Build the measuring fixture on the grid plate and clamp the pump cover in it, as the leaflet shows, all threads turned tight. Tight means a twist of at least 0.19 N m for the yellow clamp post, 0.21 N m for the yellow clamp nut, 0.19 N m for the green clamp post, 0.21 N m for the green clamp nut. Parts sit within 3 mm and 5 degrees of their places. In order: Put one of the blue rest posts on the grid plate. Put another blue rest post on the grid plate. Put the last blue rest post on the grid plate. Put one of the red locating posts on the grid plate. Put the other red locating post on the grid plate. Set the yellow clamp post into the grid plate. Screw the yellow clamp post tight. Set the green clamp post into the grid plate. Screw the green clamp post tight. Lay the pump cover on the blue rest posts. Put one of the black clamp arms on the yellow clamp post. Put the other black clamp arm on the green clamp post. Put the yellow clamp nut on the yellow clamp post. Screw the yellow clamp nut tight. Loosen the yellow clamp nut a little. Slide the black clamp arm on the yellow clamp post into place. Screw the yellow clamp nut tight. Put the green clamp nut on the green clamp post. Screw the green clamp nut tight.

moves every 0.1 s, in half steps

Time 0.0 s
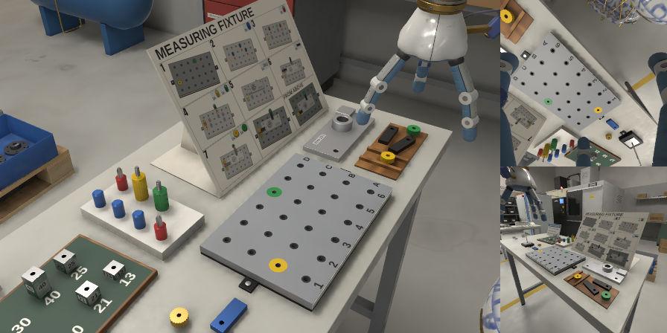C537 R562583400500600500469500405142t500418647i571541647m429541647e631515360

hold
R491504497500504500500t500506500i495497500m505497500
R473512492500508500500t500512500i490494500m510494500
R460518487500514500500t500511500i490494500m510494500
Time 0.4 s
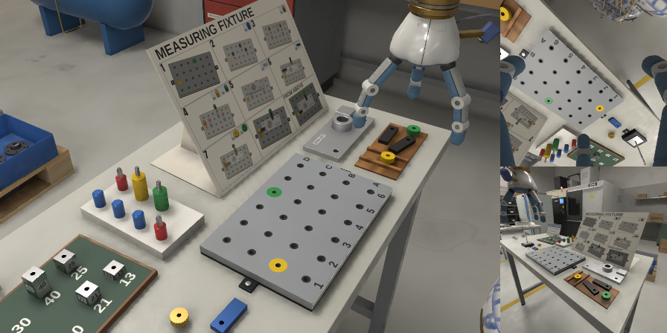C537 R559584400500600500466500406135t500424647i565538647m435538647e629515360

R454520487500518500500t500509499i491495499m509495499
R452520486500522500500t500506500i491495500m509495500
R451522484500526500500t500505500i490495500m510495500
R451520484499528502500t500506500i490494500m510494500
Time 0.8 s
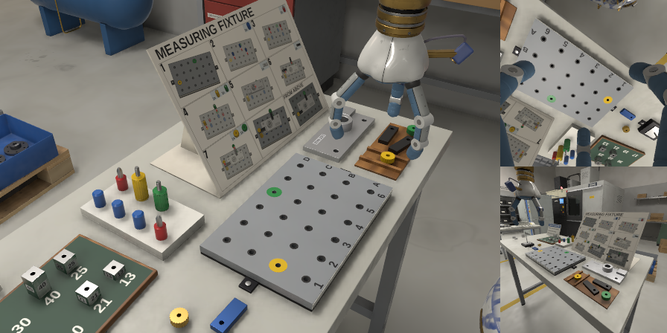C537 R549588397500600500451501413110t500435647i554531647m446531647e620516361

R450520486499528502500t500507500i490494500m510494500
R450522486500530500500t500508500i490494500m510494500
R451522484500532500500t500508500i490494500m510494500
R452520485499532502500t500508500i490494500m510494500
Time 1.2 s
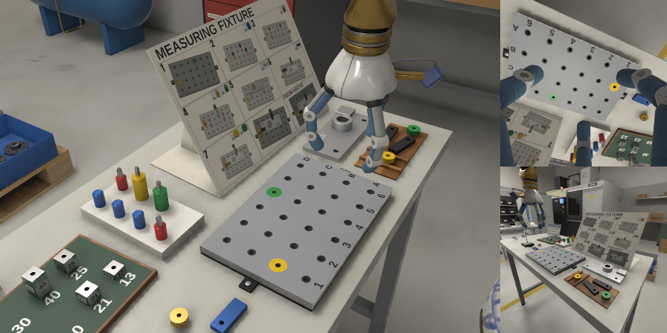C537 R537593393500600500431500428082t500445647i540523647m460523647e611518362

R452520486499532502500t500508500i490494500m510494500
R452522486502532501500t500508500i489494500m511494500
R451522484502532501500t500511500i489494500m511494500
R451522484499532502500t500512500i489494500m511494500
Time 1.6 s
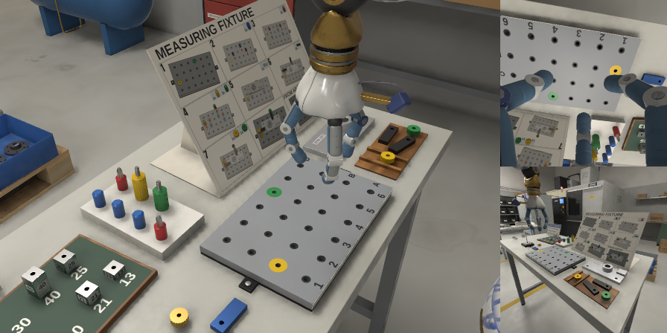C537 R527598390500600500416501446056t500457647i528516647m472516647e602521362

R450522486499530502500t500512500i495497500m505497500
R452522486500530500500t500512500i495497500m505497500
R452520486500528500500t500513500i496498500m504498500
R452522486499526502500t500503499i494497498m506497498
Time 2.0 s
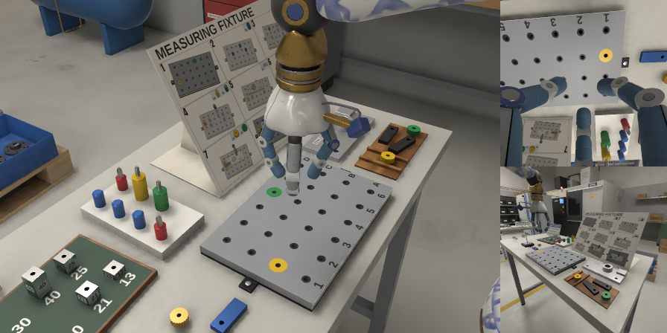C537 R516602387501600500406501466036t500472647i521513647m479513647e592525362

R451522484499522502500t500512495i482490491m518490491
R454520485500518500500t500504500i500499500m500499500
R460518487500514500500t500509498i493495497m507495497
R473512492499510502500t500496502i509505504m491505504
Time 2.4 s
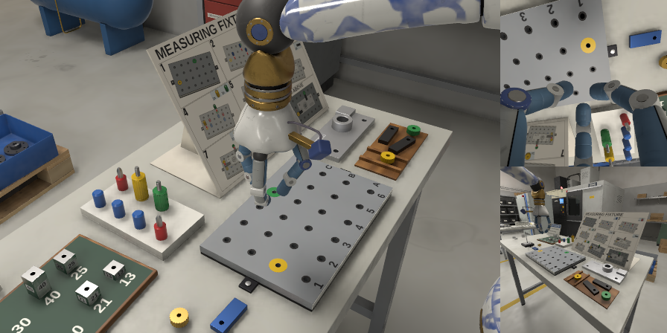C537 R507607384501600500402501478018t500480645i513507644m487507644e583531361

Rt500498501
R498500499t500497502i507504503m493504503
hold
hold
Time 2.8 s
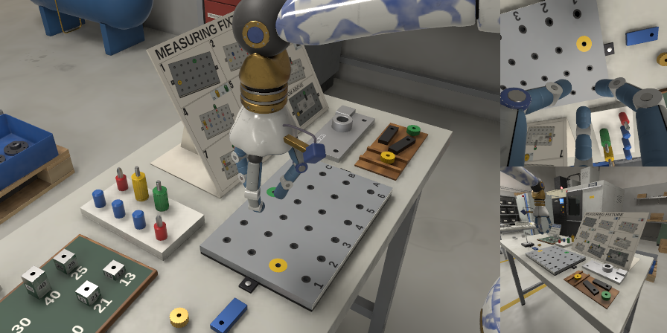C537 R506607384500600500402500479031t500476647i520511647m480511647e582532361

B502502498
B507507495
B515514489
B523521484
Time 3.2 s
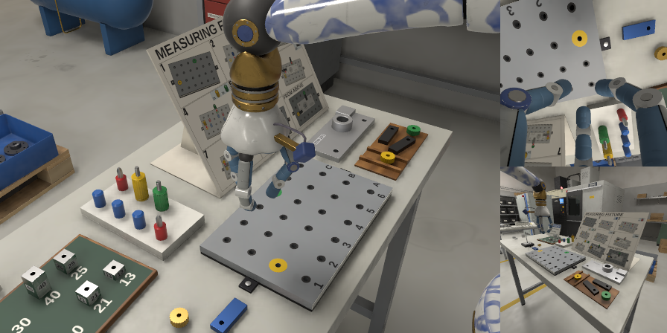C537 R501607385500600500402500481031t500476647i520511647m480511647e578532360

B529527479
B534532475
B539536471
B542539469
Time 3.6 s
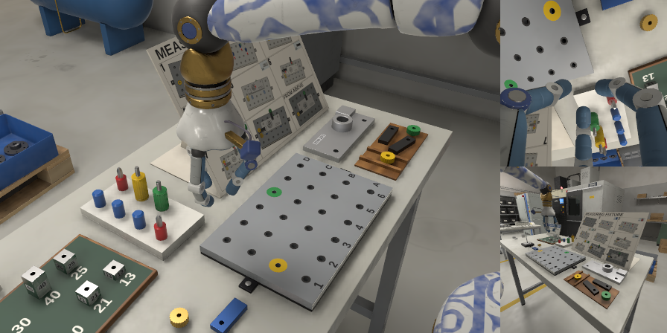C537 R486607387500600500401500489031t500476647i520511647m480511647e562532357

B544540468
B544540468
B543539469
B541537471
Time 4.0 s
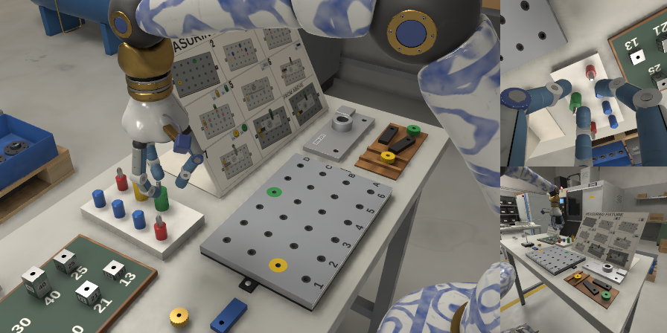C537 R466607393500600500400500498031t500476647i520511647m480511647e539532355

B537534473
B532530477
B525524481
B518518486
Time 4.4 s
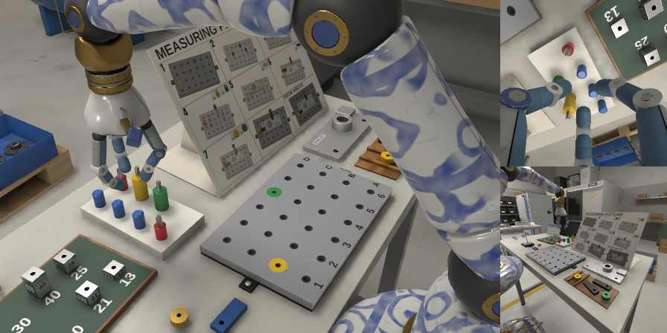C537 R453607397500600500400500505031t500476647i520511647m480511647e522532355

B511510492
hold
hold
hold
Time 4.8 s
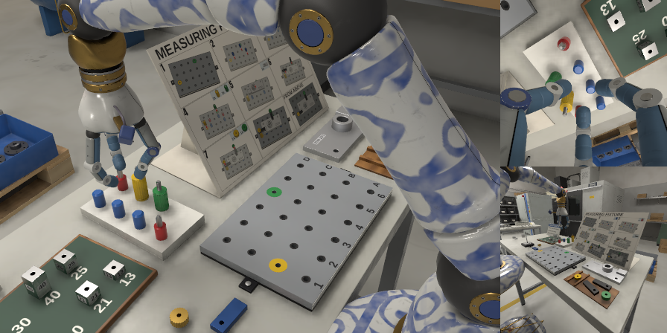C537 R452607398500600500400500505031t500476647i520511647m480511647e519532356

hold
hold
hold
R505522504
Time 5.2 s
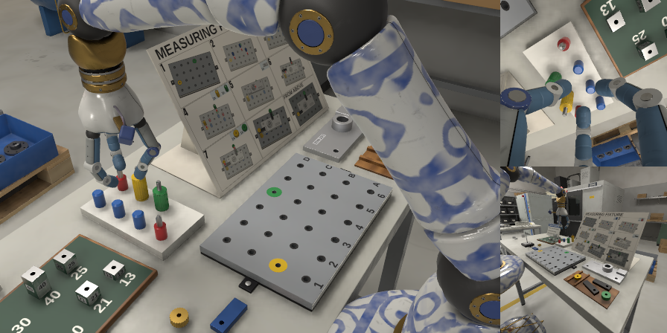C537 R452607398500600500400500505031t500476647i520511647m480511647e519532356

R507546509
R508562512
R507570509
R504574506
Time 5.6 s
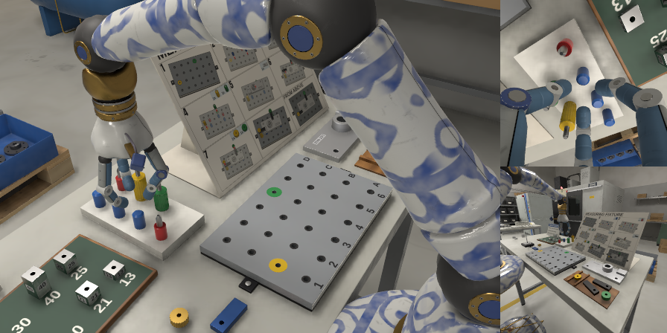C537 R453621400500600500400500505031t500476647i520511647m480511647e517534357

R503572503
R502556501
R501538498
R500518500
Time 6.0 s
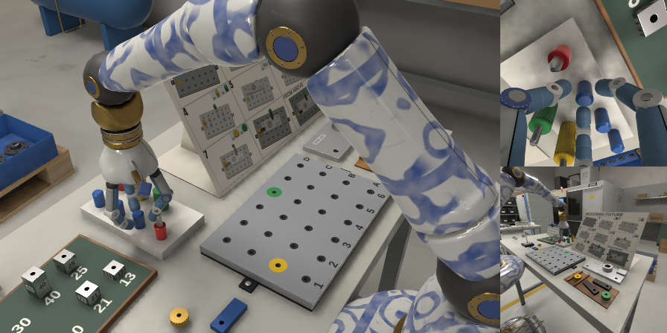C537 R453632400500600499400500505031t500476647i520511647m480511647e514537359

hold
hold
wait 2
R499500497t500503500i497499500m503499500
Rt500505500i495498500m505498500
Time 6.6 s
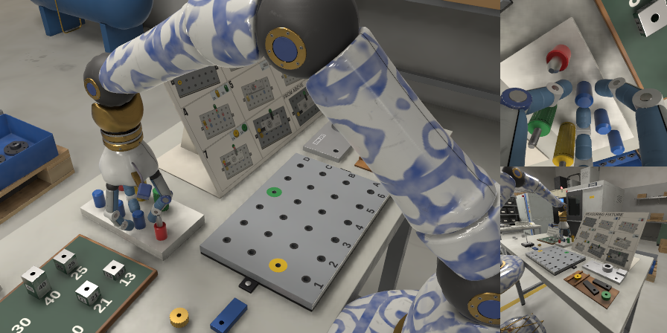C537 R453632400500600500400500505028t500478647i519511647m481511647e514537359

Rt500505500i495497500m505497500
Rt500505500i495497500m505497500
Rt500505500i495497500m505497500
Rt500505500i495497500m505497500
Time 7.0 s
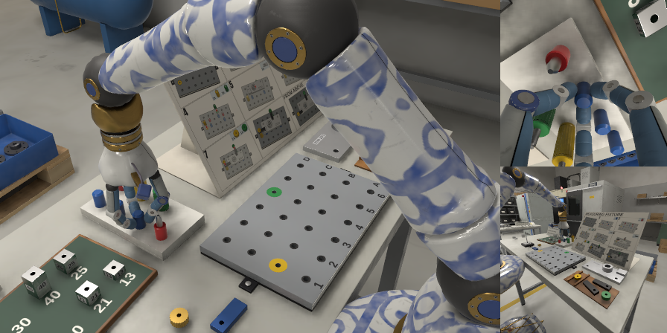C537 R453632400500600500400500505017t500483647i514508647m486508647e514537359

Rt500502499i497498498m503498498
Rt500507496i491494494m509495494
Rt500511493i485491490m515491490
Rt500513493i483491490m517491490
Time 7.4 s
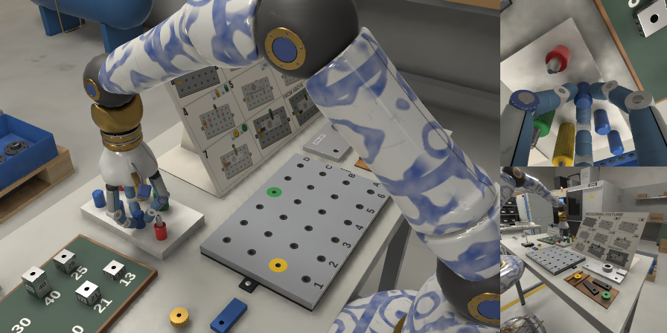C537 R453632400500600500400500505015t500484646i513507646m487507646e514537359

R500496500m516491491
R500488500i484491491
R500474500
R506452500
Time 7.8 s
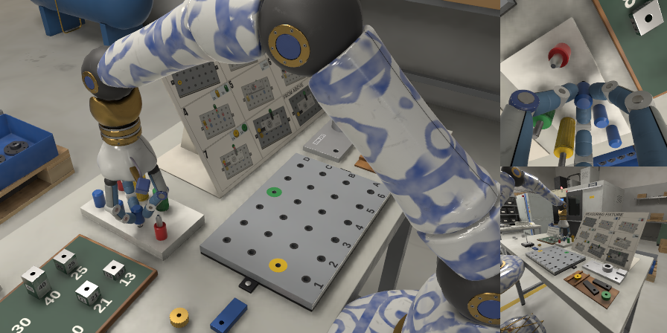C537 R453628400500600500400500505014t500485646i513508646m487508646e515536358

R518434502
R547440511
R580458519
R606478524
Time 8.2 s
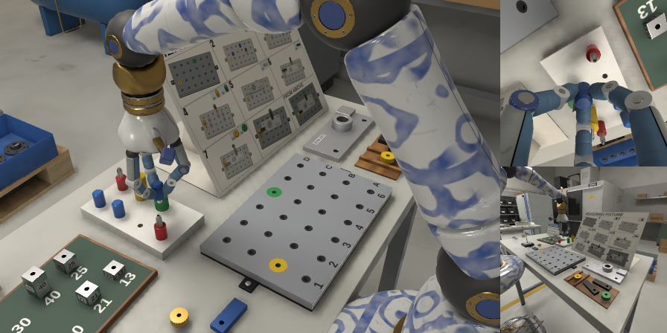C537 R466617403499600500400499505014t500485646i513507646m487507646e524529357

R620490527501502498500
R624496527
R626498527
R624500527
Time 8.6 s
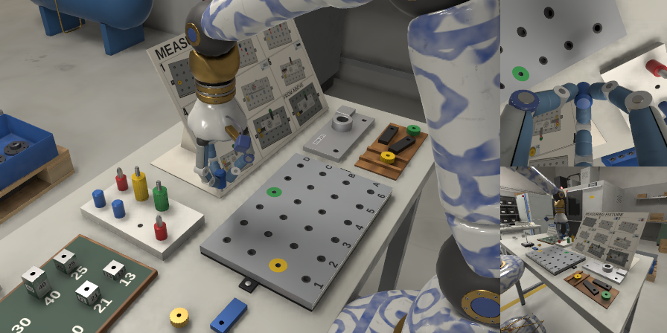C537 R488617407499600500400499506014t500485646i513507646m487507646e540521355

R626500527
R624498527
R626498527
R626500529501502498500
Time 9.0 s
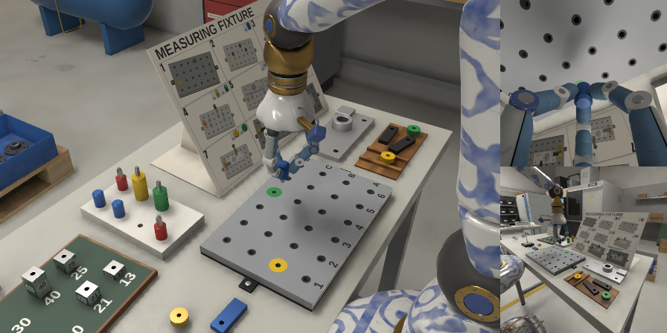C537 R518617413499600500400499506014t500485646i513507646m487507646e553517352

R622502528
R611516524
R590532521
R555544514
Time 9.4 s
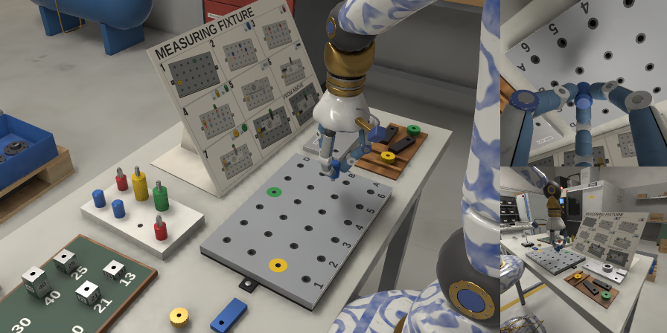C537 R540622418499600500400499507014t500485646i513507646m487507646e559516351

R523544506
R506528502
hold
R500500500
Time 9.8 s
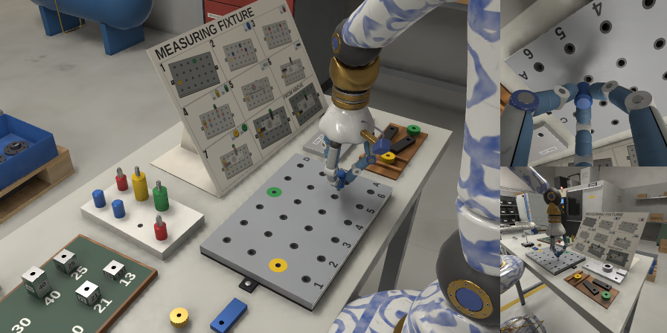C537 R541627418500600500400500507014t500485646i513507646m487507646e557517355

hold
R498500499
R497502497
R493504495
R492506497
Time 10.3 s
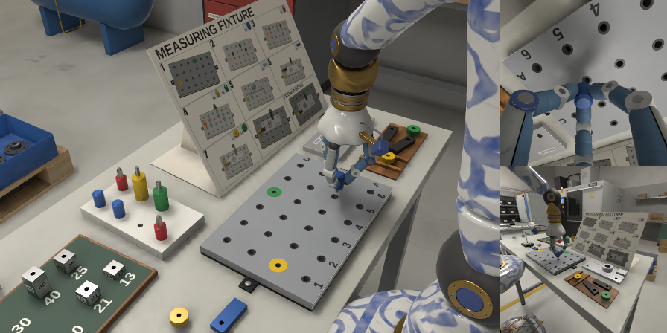C537 R540627418500600500400500507014t500485646i513507646m487507646e556517354

R492506497
R495508496
R499508497
R500508500
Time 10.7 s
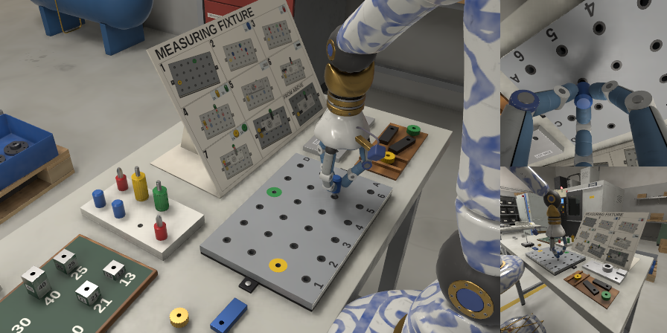C537 R539629417500600500400500507014t500485646i513507646m487507646e556517355

R500510500
R500510500
R500508500
R500508500
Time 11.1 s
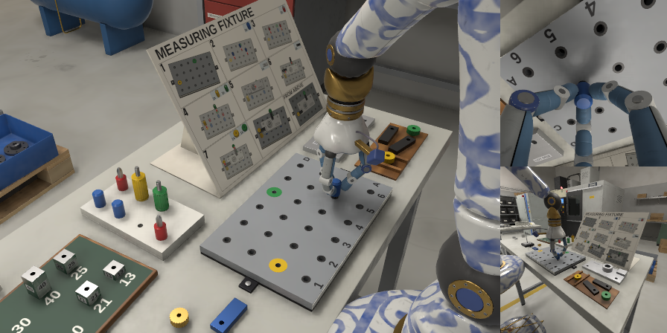C537 R539631417500600500400500507014t500485646i513507646m487507646e555518356

R500510500
R500510500
R500508500
R500504500
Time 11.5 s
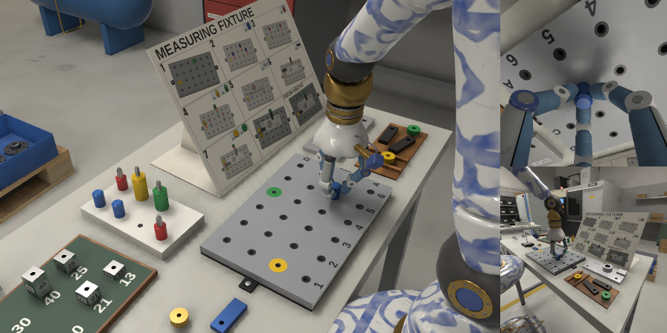C537 R539633417500600500400500507014t500485646i513507646m487507646e554518357

R500502500
R500500500
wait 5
Rt500507497i490495495m509495495
Rt500501499i498499499m502499499
Rt500499500i501500500m499500500
R500500500t500499500i501501500m499501500
Rt500498500i502501500m499501500
Rt500498500i502501500m498501500
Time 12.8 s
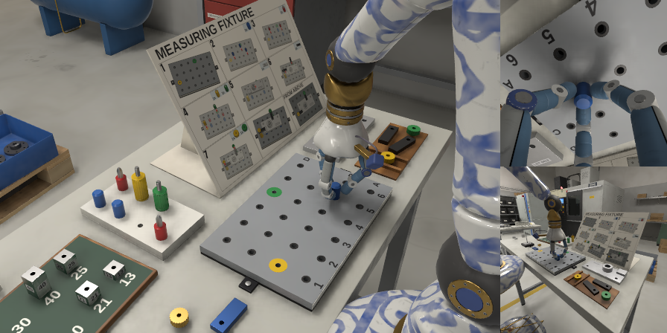C537 R539633417500600500400500507020t500482646i515509646m485509646e554518357

Rt500494500i505503500m495503500
Rt500496500
Rt500497500
hold
hold
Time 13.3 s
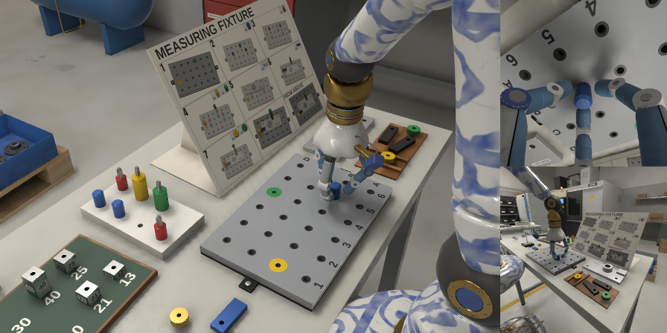C537 R539633417500600500400500507030t500477646i520511646m480511646e554518357

R500498500
R500488500
R500470500
R490448498
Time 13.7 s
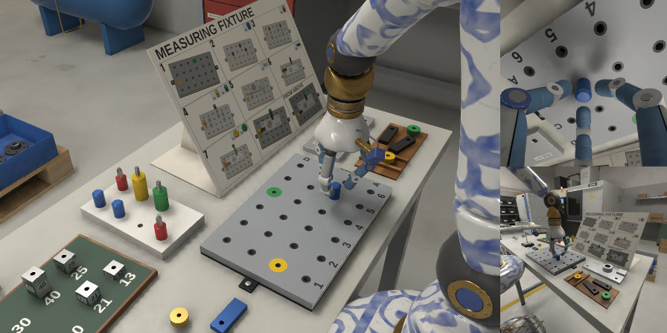C537 R539629417500600500400500507030t500477646i520511646m480511646e555517356

R469424497
R444416494
R416430490
R393454488
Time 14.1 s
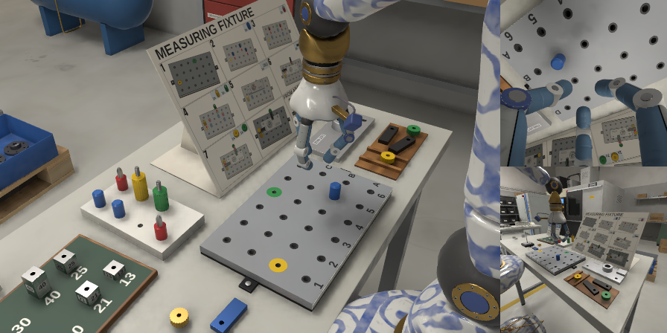C537 R529614416500600501400500507030t500477646i520511646m480511646e558516350

R381476486
R378488485
R380496485
R377502487
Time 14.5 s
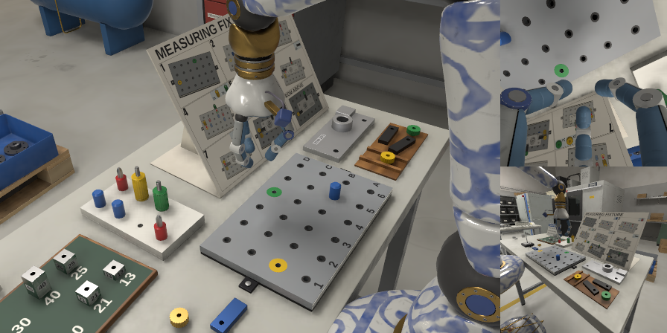C537 R504610413501600501400501507030t500477646i520511646m480511646e548518353

R377504487
R378502485
R380502485
R379502487
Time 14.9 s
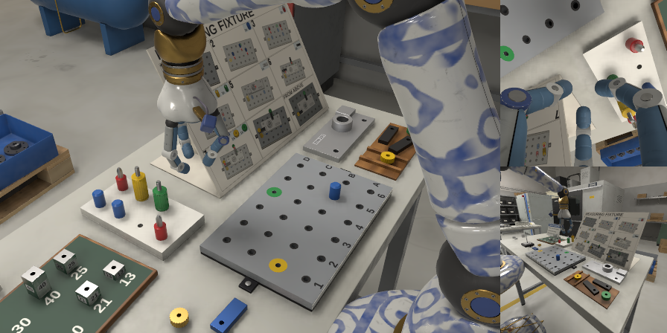C537 R478611411501600500400501507030t500477646i520511646m480511646e533524358

R379504487
R381506486
R387510488
R404516490
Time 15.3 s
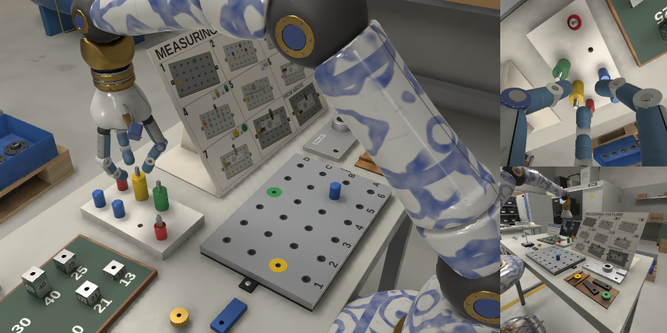C537 R450612408501600500400501507030t500477646i520511646m480511646e517536362

R434522493
R465522498
hold
R497504501499500502500
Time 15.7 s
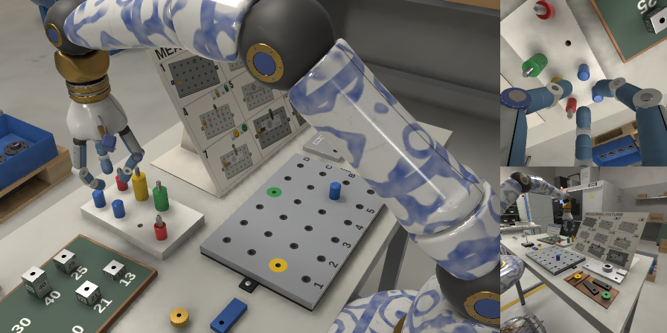C537 R443615407500600500400500507030t500477646i520511646m480511646e510542364

hold
hold
R500520500
R500542500
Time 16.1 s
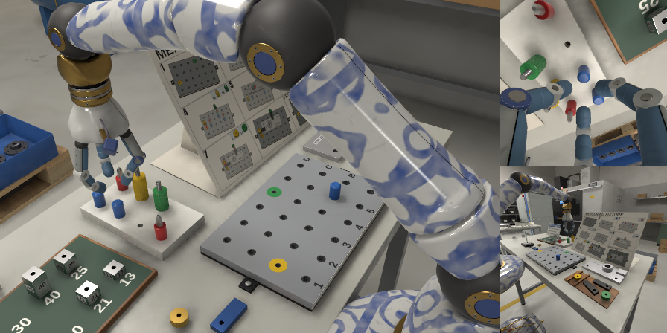C537 R443618407500600500400500507030t500477646i520511646m480511646e510543364

R499560502
R502566501
R502554501
R500534500
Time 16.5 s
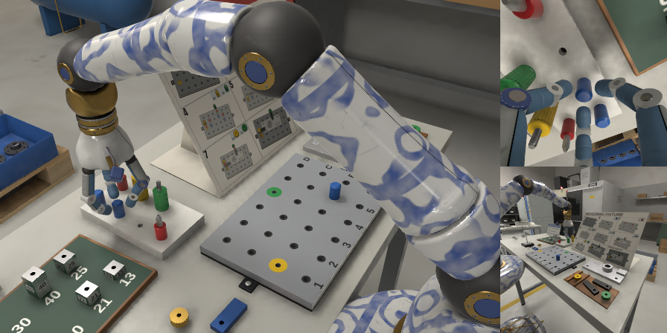C537 R443630407500600500400500507030t500477646i520511646m480511646e508545365

R500518500
hold
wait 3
Rt500502500i498499500m502499500
Rt500504500i496498500m504498500
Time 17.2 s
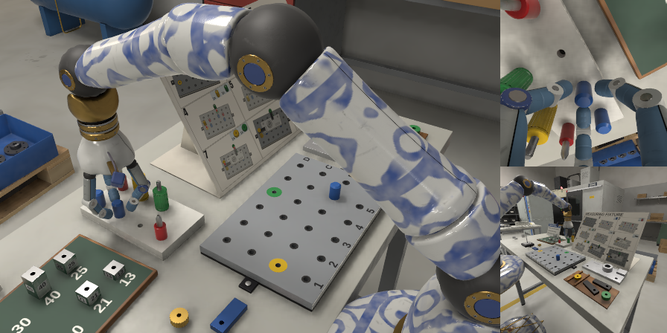C537 R443632407500600500400500507028t500478646i519511646m481511646e507546365

hold
Rt500504500i496498500m504498500
Rt500504500i496497500m504498500
Rt500504500i496497500m504498500
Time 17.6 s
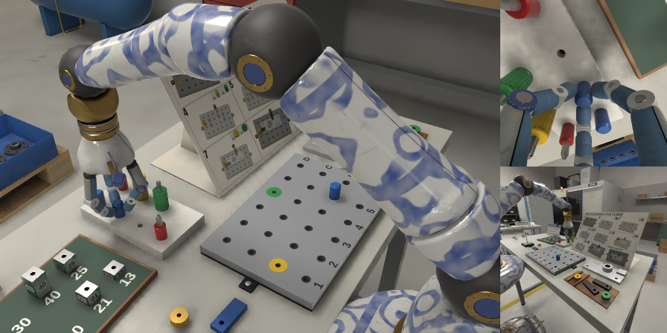C537 R443632407500600500400500507018t500483646i515509647m485509647e507546365

Rt500504500i496497500m504498500
Rt500501499i497498498m503498498
Rt500506497i491495495m509495495
Rt500511494i485491491m514492491
Ri486492492m513493493
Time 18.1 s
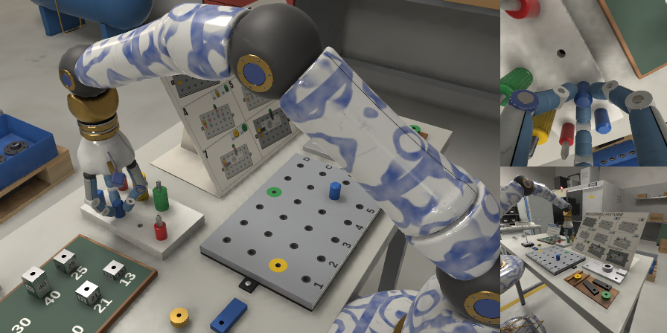C537 R443632407500600500400500507016t500484646i514508647m487508646e507546365

Rt500508496i489494494m510494495
hold
hold
R500490500
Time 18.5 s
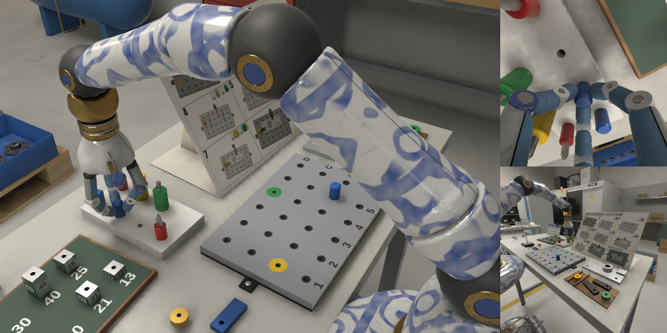C537 R443632407500600500400500507015t500484646i513508646m487507646e507546365

R502476501
R504452500
R513434500
R537420503
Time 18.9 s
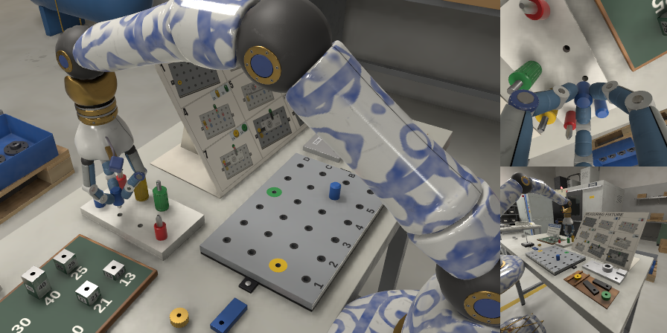C537 R444623407500600500400500507015t500484646i513508646m487507646e510543364

R566418507e553444479
R593434509t500509496i489493493m511494494
R609456510t500510495i487492492m513493493
R621476513t500511495i486491491m515492492
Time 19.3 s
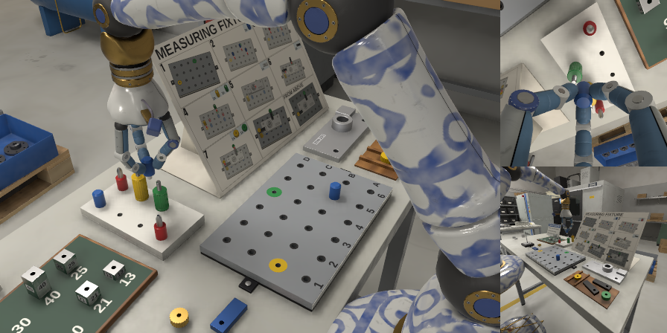C537 R462609409499600500400499507015t500484646i513508646m487507646e524530360

R623488513t500512494i485490491m515492491
R624496511
R624498511
R624502511
